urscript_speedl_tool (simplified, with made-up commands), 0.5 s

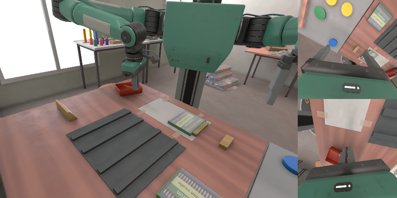R -38 279 602, 5 99 14, -40 15 -91, 4. L 310 139 257, 0 100 0, -94 0 35, 110. Camera 351, 3 49 87, 100 -6 0

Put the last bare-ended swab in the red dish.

right: speedl(in_tool([-0.083, -0.142, 0.049, 0.10, -0.01, -0.23]), a=5)
right: rq_move(240)
left: speedl(in_tool([0.000, 0.001, 0.000, 0.00, 0.00, 0.00]), a=5)
left: rq_move(0)
